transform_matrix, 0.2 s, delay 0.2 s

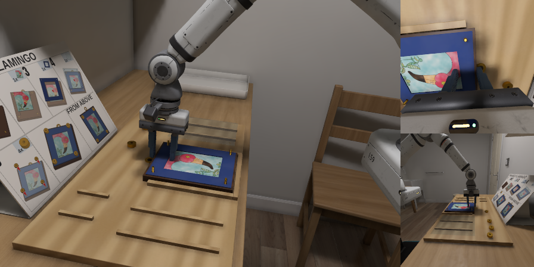R 669 -55 48, 2 0 -100, 100 -9 2, 41. Camera 543 618 444, 5 -90 -44, -99 -9 8
matrix: 0.085 0.996 0.025 0.669 0.996 -0.085 -0.005 -0.055 -0.003 0.025 -1.000 0.048; gripper: 0.041

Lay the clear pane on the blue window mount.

matrix: 0.116 0.993 0.020 0.669 0.993 -0.116 0.008 -0.055 0.010 0.019 -1.000 0.059; gripper: 0.044
